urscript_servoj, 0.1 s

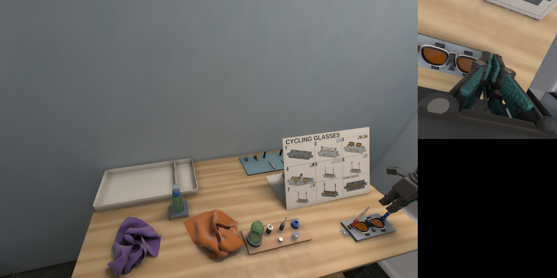R joints 148 29 -30 109 0 -26 -57, 587 -625 94, 10 2 -99, 29 -96 1, 3. Torso joints 613. Base. Camera 136 8 678, 81 7 -59, 9 -100 0
servoj([2.5772, 0.5002, -0.5157, 1.8977, -0.0067, -0.4496, -0.9881])
rq_move(249)
set_torso([0.613])
set_base([0.000, 0.000, 0.0000])

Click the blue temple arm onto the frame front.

servoj([2.5888, 0.5056, -0.5167, 1.9041, -0.0069, -0.4456, -0.9905])
rq_move(255)
